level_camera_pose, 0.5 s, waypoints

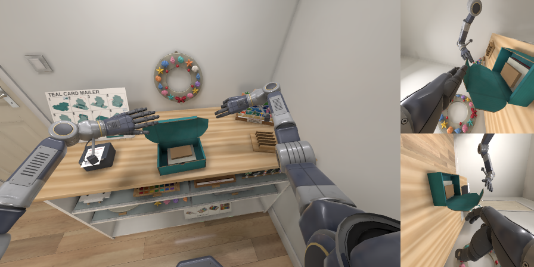R 125 408 610, -45 68 57, -84 -11 -53, 72, tips 15 3 124, 24 90 125, 7 90 125, -10 40 66, -22 39 60. L -265 394 468, 23 66 72, -91 40 -8, 29, tips 56 -104 74, 27 -143 97, 4 -154 102, -18 -145 97, -40 -123 85. Base. Camera 1430, 0 67 74, 100 0 0
R531602402455568557416489447072t500500500i500500500m500500500r500500500l500500500 L434598367523566572409540492029t500500500i500500500m500500500r500500500l500500500 B500500500

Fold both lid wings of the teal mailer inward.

Ri500499500m500501500r500501499 L400602374516569571401511512029t500499500
